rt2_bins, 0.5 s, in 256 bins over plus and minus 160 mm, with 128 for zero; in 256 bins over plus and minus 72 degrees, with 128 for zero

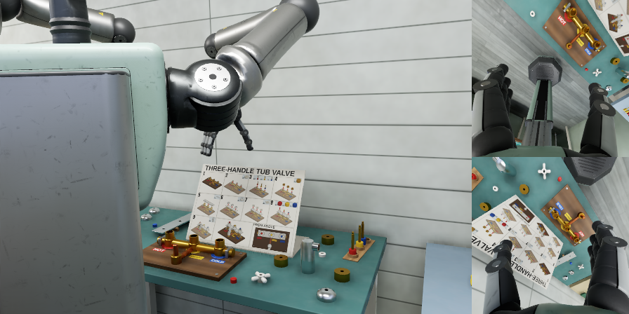R 501 -335 375, 0 0 -100, -26 97 0, 126, tips 0 -75 145, 23 74 147, 0 74 147, -23 74 147. L 483 -49 420, 0 0 -100, 0 -100 0, 126, tips 0 76 145, 23 -74 147, 0 -74 147, -23 -74 147. Base. Camera -670 -148 545, 97 -17 -17, -18 -98 -4

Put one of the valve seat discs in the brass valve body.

0 128 128 128 128 128 128 0 128 128 128 128 128 128 128 128 128 128 128 128 127 128 128 128 128 128 0 128 128 128 128 128 128 128 128 128 128 128 128 213 137 107
